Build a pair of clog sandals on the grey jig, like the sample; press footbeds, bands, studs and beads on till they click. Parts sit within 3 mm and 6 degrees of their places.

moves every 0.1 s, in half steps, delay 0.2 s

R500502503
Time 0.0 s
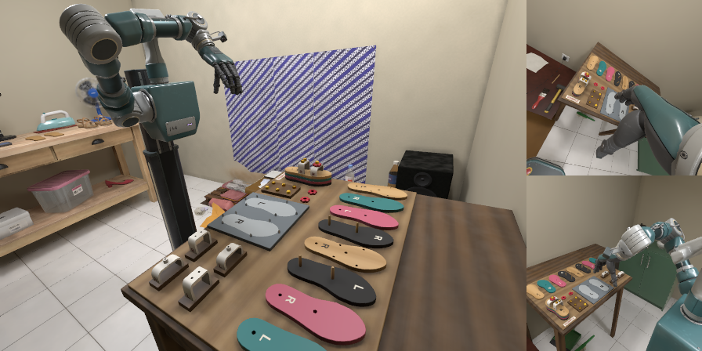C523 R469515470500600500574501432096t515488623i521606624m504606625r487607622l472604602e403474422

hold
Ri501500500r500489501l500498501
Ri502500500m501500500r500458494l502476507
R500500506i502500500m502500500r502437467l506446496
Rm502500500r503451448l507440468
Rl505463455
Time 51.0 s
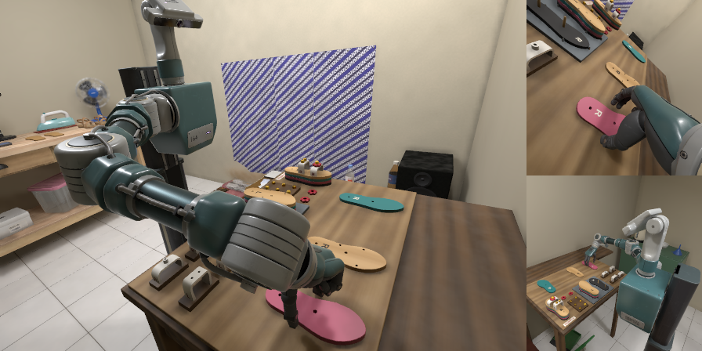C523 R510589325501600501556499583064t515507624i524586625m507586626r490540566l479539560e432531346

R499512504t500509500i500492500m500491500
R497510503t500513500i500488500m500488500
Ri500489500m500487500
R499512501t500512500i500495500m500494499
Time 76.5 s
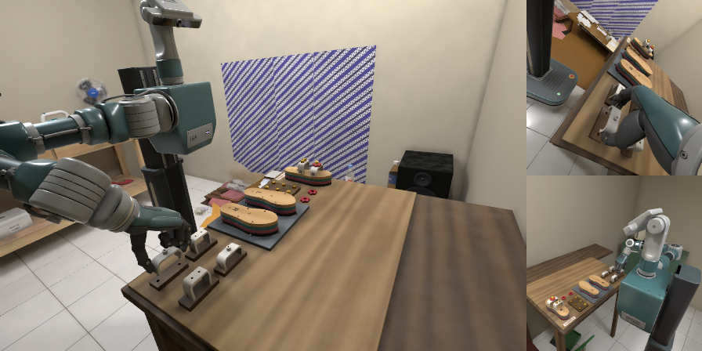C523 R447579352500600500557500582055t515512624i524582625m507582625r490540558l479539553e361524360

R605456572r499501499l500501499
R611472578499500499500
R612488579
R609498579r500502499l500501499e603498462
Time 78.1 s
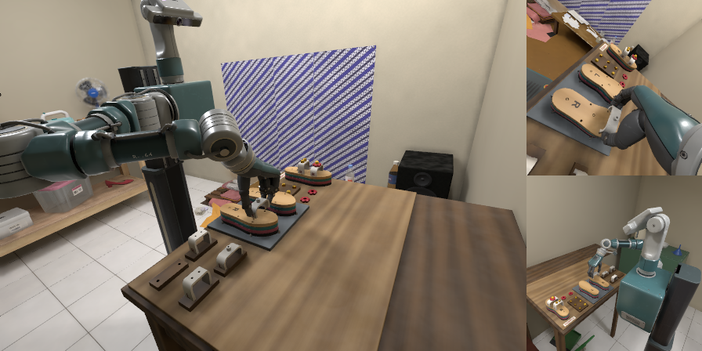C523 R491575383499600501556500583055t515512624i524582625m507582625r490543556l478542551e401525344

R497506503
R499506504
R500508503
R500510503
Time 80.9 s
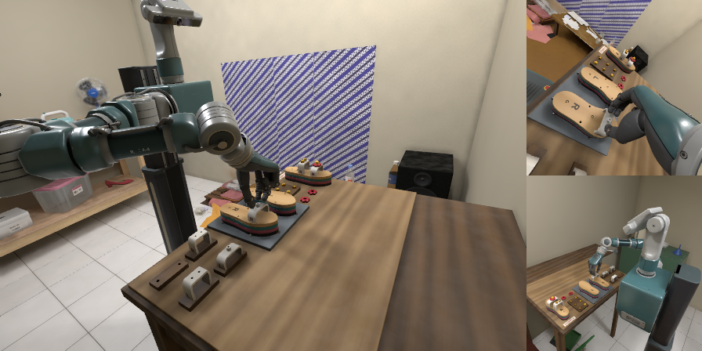C523 R491572383500600500556500583020t515529624i524564625m506565625r490540566l479539560e400524344

R499520501l500500501
R500524503
R499526501
R499530501
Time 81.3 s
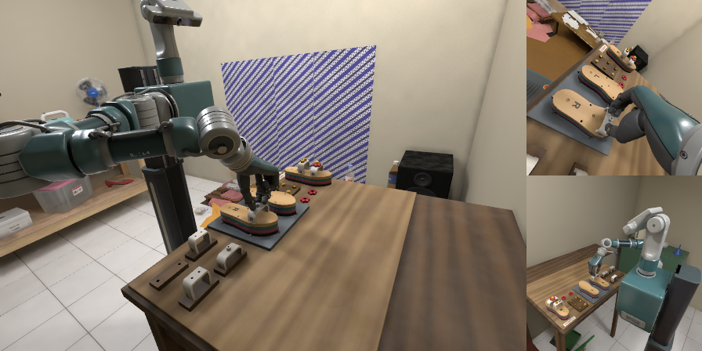C523 R491574383501600500556499583019t515529624i523563625m506564625r490540566l478539560e400525344

R499532501i501503501m500502501
Ri501504502
Ri501505502
Rt500502500m500503501
Ri501506502
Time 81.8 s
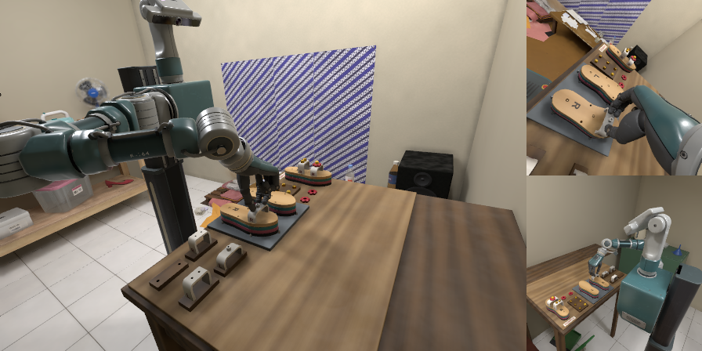C523 R491574383501600500557499582020t515528624i523562624m506564625r490540566l478539560e400525344

R497530500t501500500i501510502m500506501
R497520500i501511502m500507501
R497506500t501499500i501511503
R499496501i501511503m500505502
R499486504t500496500i501513502m500506501
R492476503t499491500i500518500m500506500
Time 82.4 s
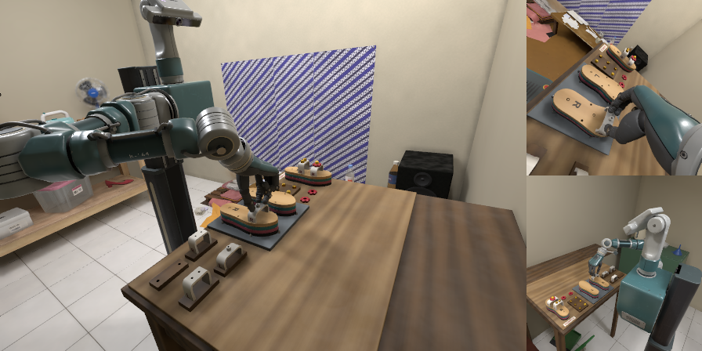C523 R490573382500600501556499583026t516527624i524567626m506570626r490540566l478539560e400525344

R476468497t499486500i499510499m500510499
R447476484t500486500i499506499m500510499
R423488472
R398502463
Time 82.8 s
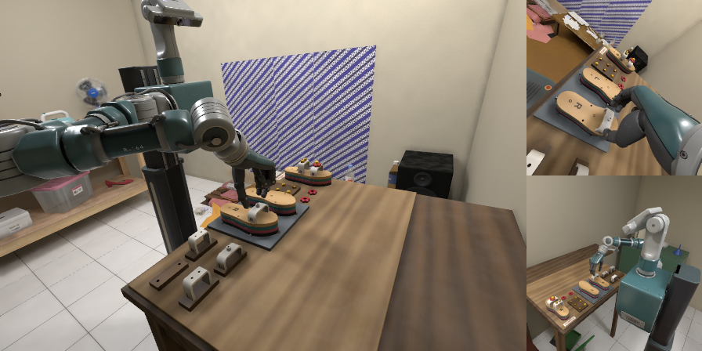C523 R488569382500600500556500583049t515517624i524583626m506579625r490540566l478539560e398524344

R388516459499502501500e384502543
R395528463e393504545
R414536469e418504541
R445536479e449502529
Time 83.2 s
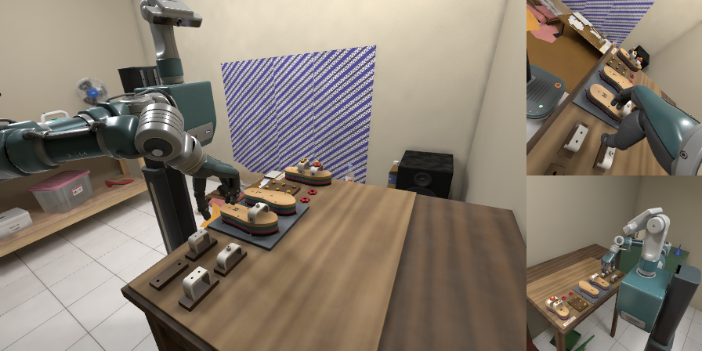C523 R467570374501600500557500582059t515510624i523584626m506583625r490540566l478539560e377524351

R471532490
R489520498
hold
hold
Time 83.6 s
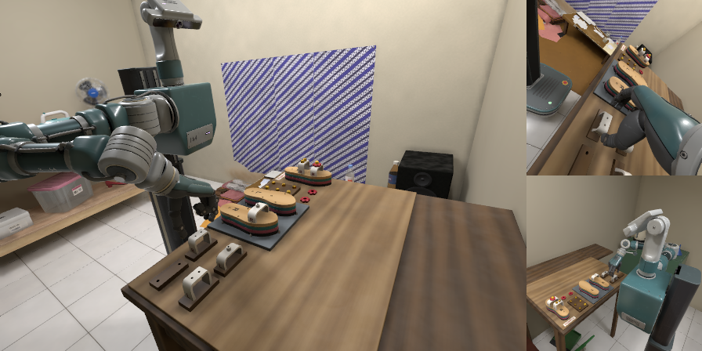C523 R456578369500600500557500582059t515510624i523584626m506583625r490540566l478539560e365524357

hold
R501506501500498500500
R501514501
R501528501
R501534501t500504500i500498500m500497500
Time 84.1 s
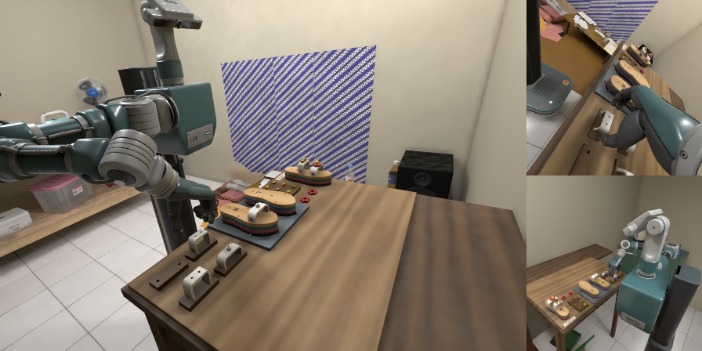C523 R456579369500600500556500583059t515510624i523584626m506583625r490540566l478539560e365524357

R499530501t500510500i500492500m500492500
R499520501t500512500i500489500m500488500
R500510503t500501500i500496500m500497500
Rt500504499m500499499r500500499l501500499
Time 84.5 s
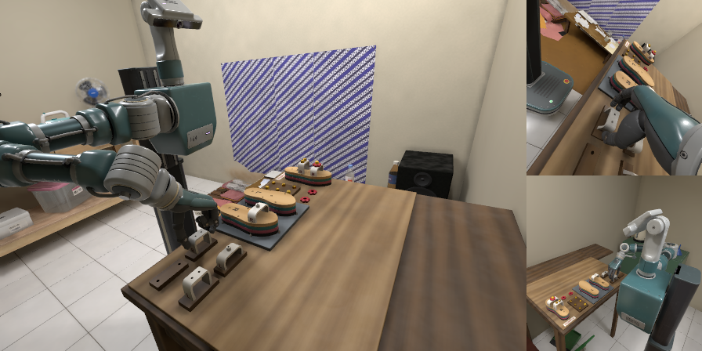C523 R456585369500600500556500583045t515517625i523577626m506577625r490540566l478539560e366524357

Rt501510498i500499499m500498499r500500497l501500497
Rt501514498i500496499m500496499
Rt500512498m500495499r500500497l501500497
R500498503t500512498i500494499m500493499r500500497l501500497
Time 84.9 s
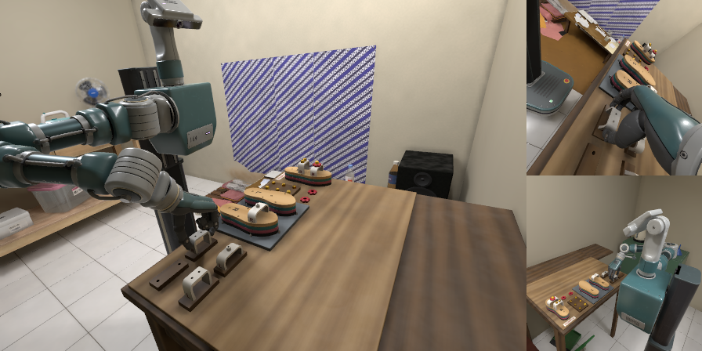C523 R456585369500600500556500583044t515518624i524578625m506577625r490540564l479539558e366524356

R500486503r500500497
R502470504r500500497l500500498
R515450516r500500497l500500498
R534440531
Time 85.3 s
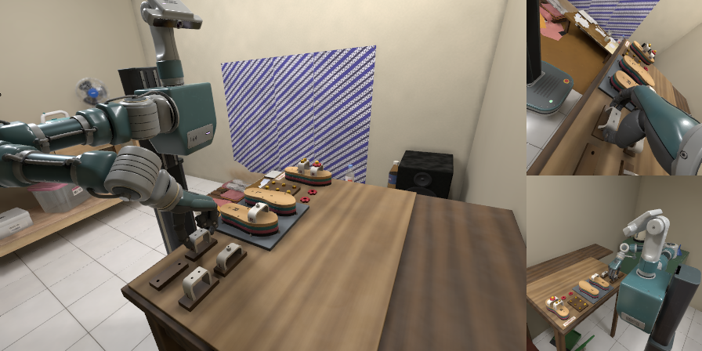C523 R457584369500600500557500583043t515519624i524577625m507577625r490540561l480539555e366524356

R561442551r500501498l500501498
R582452568
R586470572e589496460
R578486566r499501499l500501499
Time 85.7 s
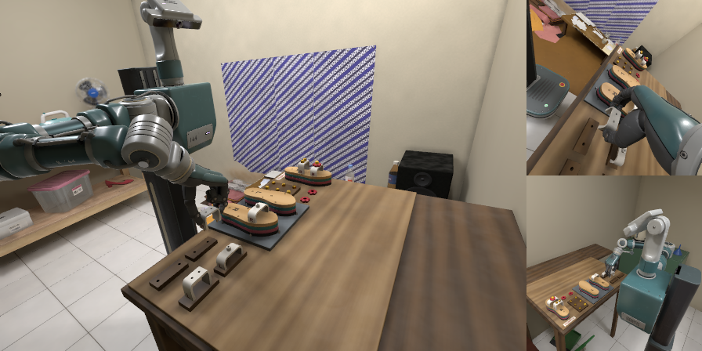C523 R465572376500600500556500583043t515519624i524577625m507577625r490540558l479540552e372524353

R556504549
R534516531
R513512515t501512499r500501499l500501499
Re497492500
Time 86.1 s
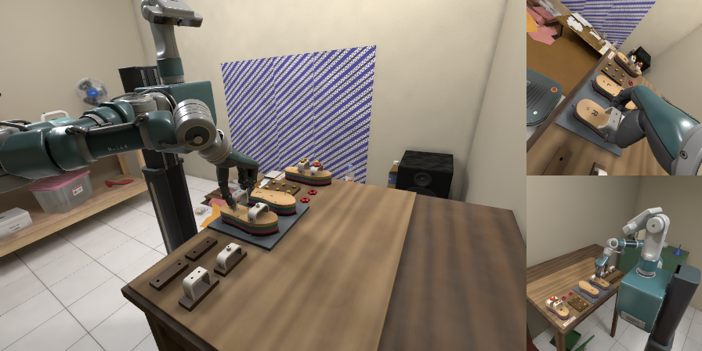C523 R480571388499600500556501583043t515519624i524577625m507577625r490541557l478541551e391525346

R499500501500500497500
hold
hold
R497504506496500499500
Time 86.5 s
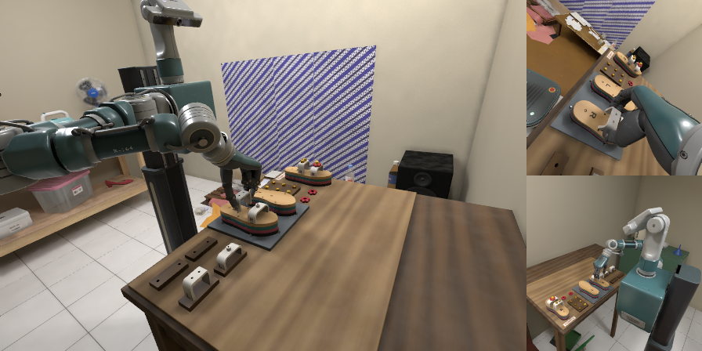C523 R481572389501600500556500583043t515518625i524577625m507577625r490542556l478542551e391524346

R497508506491500497500
R497508506
R499506504
R499506501
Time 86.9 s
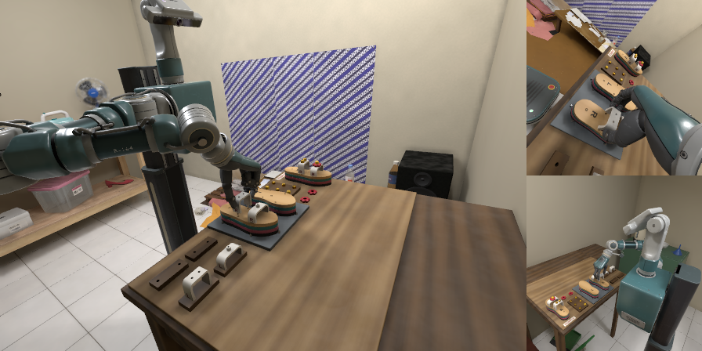C523 R481573389502600496556502583043t515518625i524577625m507577625r490542556l478542551e391524346

R499506501
R500508503
R499510504t502513498i499495500r500501500
R499508504
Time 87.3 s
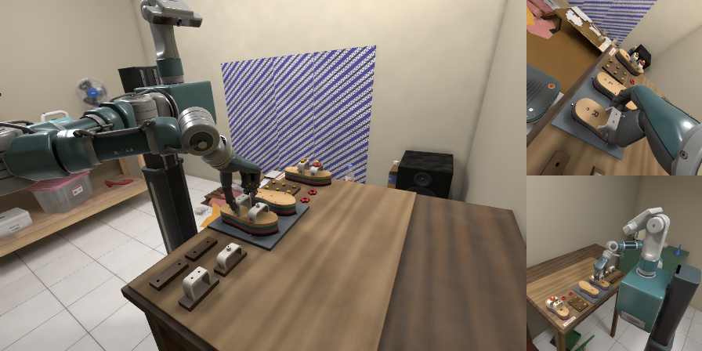C523 R480575389502600496556502583043t515518625i524577625m507577625r490542556l478542551e391525346

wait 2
R500502503t501506499i500497499m500497499
Rt501500500i501500500m500499500
Rt500499500i500501500m500501500
R499500501t500499500i500502500m500502500
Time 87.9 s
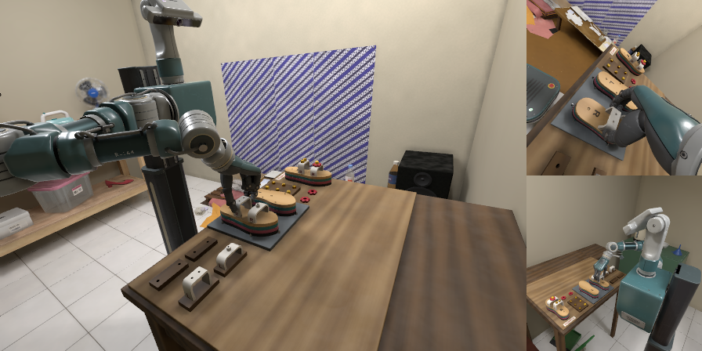C523 R481576389502600496556502583045t516517625i524577625m507577625r490543556l478542550e391525346

R499490501t500498500i499503500m500503500
R499478501t500498500i500503500m500503500
R499468504t500494500i500504500m500504500r500498503l500499503
R499466504t499504500i500497500m499497500r500497510l501497509
R500474503t499511499i500490500m499491500r500498509
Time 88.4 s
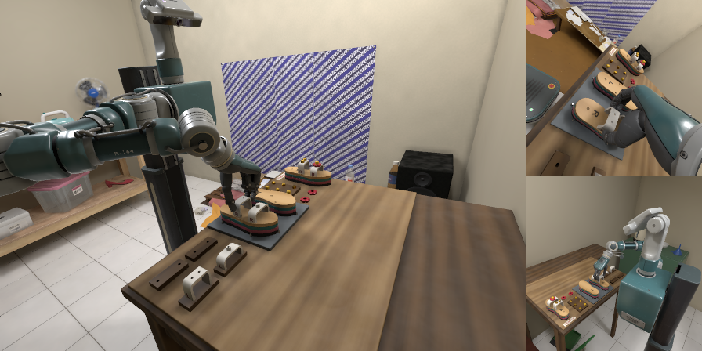C523 R480574389502600496556502583050t516515625i524580625m507580625r490543556l478542550e391525346

Rt499513499i500488500m500488500
R500496503501502501500t500511500i500488500m500489500
R497498503t500500501i500498500m500498500
R497498503503500500500t501509498i499495499m500496499r500500499l500501499
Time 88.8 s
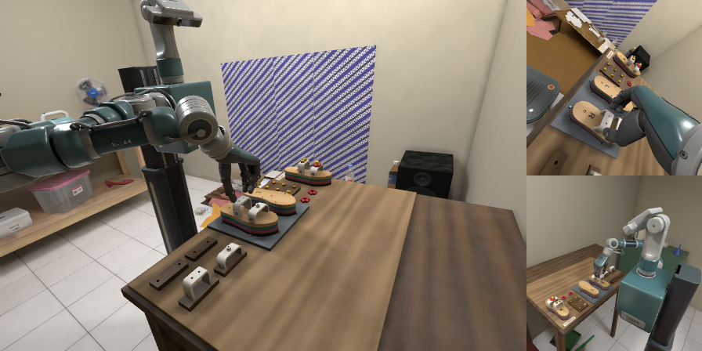C523 R481569389502600496556502583032t515524624i524571625m506571625r490540566l479539559e391524346

Rt500501500i500497500m500498500r500500501l500501500
R500500503501500501500t500504500i500496500m500496500l500500501
R500500503503500503500i501497501m500497501r500500501
Rt501509498i500495499m500496499r500500499l500500499
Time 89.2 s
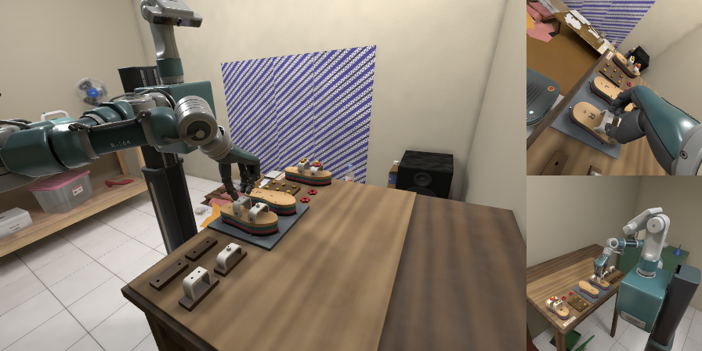C523 R480569389501600498557501582021t516530624i523566625m506567625r490540566l479539559e391524346

R497504503t502525491i498487496m500488495r500500497l500500497
R497512503500500500500t499499500i499500500m500499500r500500499l501500500
R499522501i501504502r500500501l500500501
R500524503i501506502
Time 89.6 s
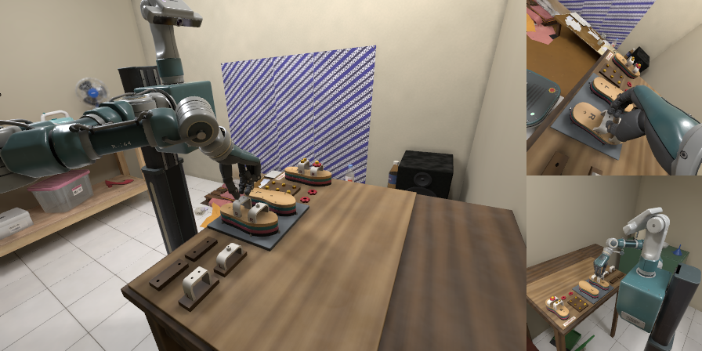C523 R480569389500600499557500582004t516540622i523559624m506560623r490540565l478539558e391524346

R499528501t500493502
R500532500t500492502i501507502m500502501
R500534500t500492503i501508503m500503502
R500534500t500490503i502509503
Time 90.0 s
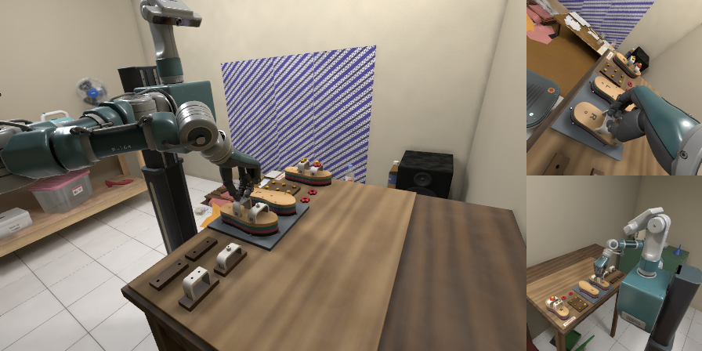C523 R480571389501600500557500582008t515536622i523557624m506561624r490540566l478539559e391524346

Rt500489503i502510503
Rt500488503i502512503m500504502
Rt500487503i502513503
R499532499t500483503i502517503m501507502
R499520499t500481503i502518503m501508502
R500506500t500479504i502519503m501509502
R499496501t500479504i502519503
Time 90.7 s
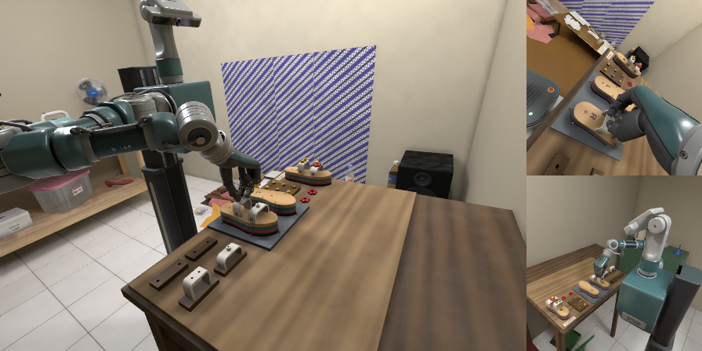C523 R480571389501600499557500582008t515537622i523558624m506561624r490540566l478539559e391525346

R500488503t500496500i502519502m500508502
R500478497t500501499i500512500m499511501
R497472483t500498498i499504499m499510499
R490480455t500490499i499504499m500511499
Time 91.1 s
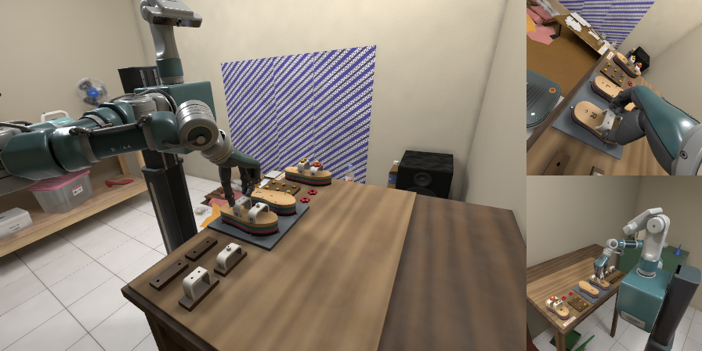C523 R480570389500600500557500582043t515517626i525578627m507570626r490540566l478539559e391525346

R483492427500502500500t500486499i499508499m500512499
R481510403
R480526395
R484542406
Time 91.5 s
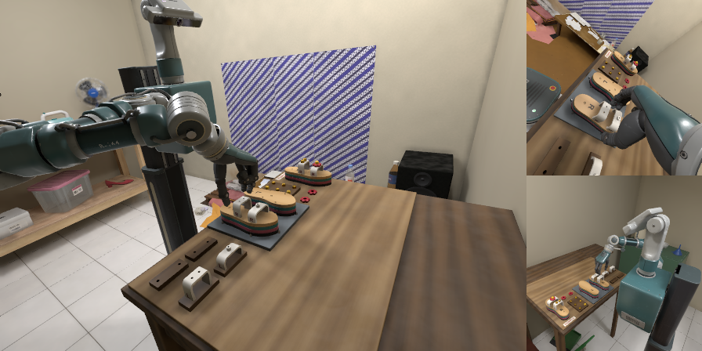C523 R479566380500600500557500582060t515510625i524585626m506585626r490540566l478539559e387524347

R487548428500502500500
R491546456
R495536479
R498520496
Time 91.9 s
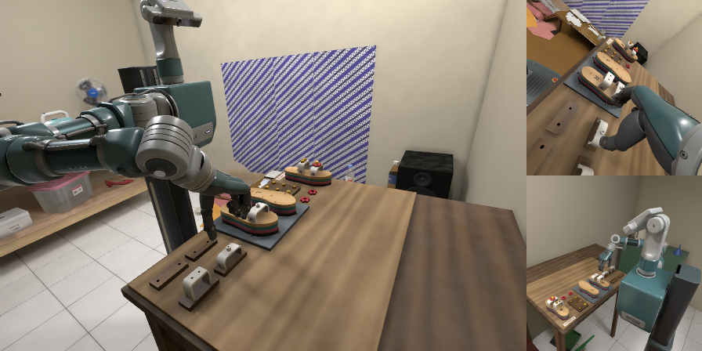C523 R476574360501600500558499582071t515504624i524590625m506590625r490540566l478539559e384525348

hold
R500500503
hold
R499502501
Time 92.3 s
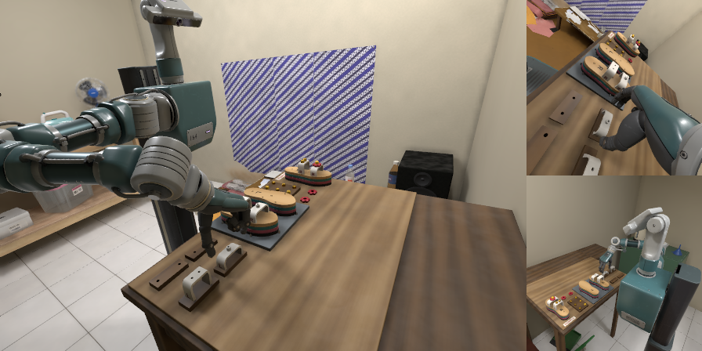C523 R475579357501600500558499581071t515504624i524590625m506590625r490540566l478539559e384525348

R500510500499498501500
R499522499499496501500
R500532500
R500536500t500504500i500496500m500497500
R500530503t500510500i500490500m500492500
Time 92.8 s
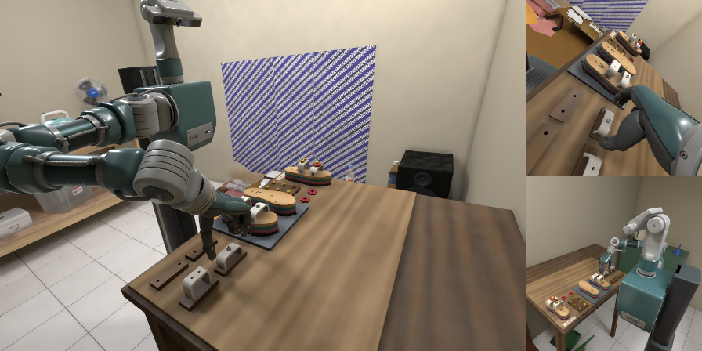C523 R475581357500600500557500582071t515504624i524590625m506590625r490540566l478539559e384525348

R500520503t500512500i500488500m500488500
Rt500505500i500498500m500498500
Rt500508499i500498500m500499499r500500498l501500498
Rt500513499i500496500m500497499r500500497
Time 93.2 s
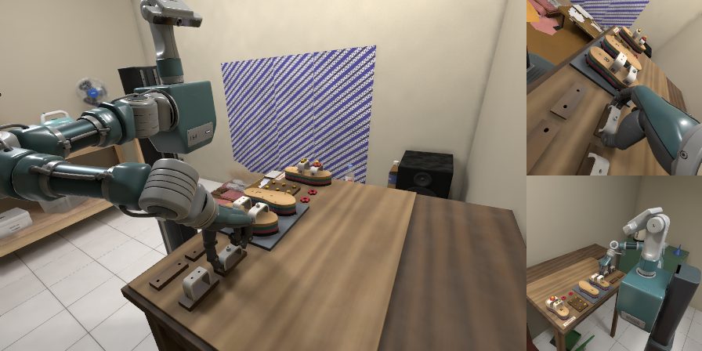C523 R475588357500600500557500582056t515511624i524582625m506583625r490540566l478539559e385526348

Ri500494500m500495499r500500497l501501497
R499502504t501513499i499492500m500493499r500500497
R499500504r500500497l500500498
R499490504r500500497l500500498
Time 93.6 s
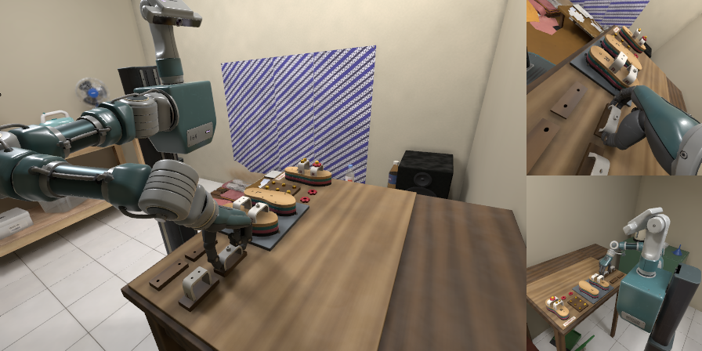C523 R475588356500600500557500582055t515513624i524583625m506583625r490540563l479540557e385526348

R499474504t501514499r500500497l500500498
R503450508
R508434518r500501497l500501498
R524422539
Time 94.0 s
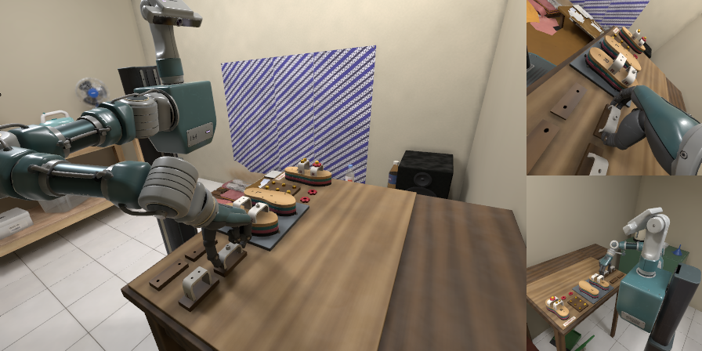C523 R475586357500600500557500582055t515512624i523582626m506582625r490540560l479540554e385526348

R538420562
R553432584r500501499l500501498
R562448598
R566468605501500499500e574496484
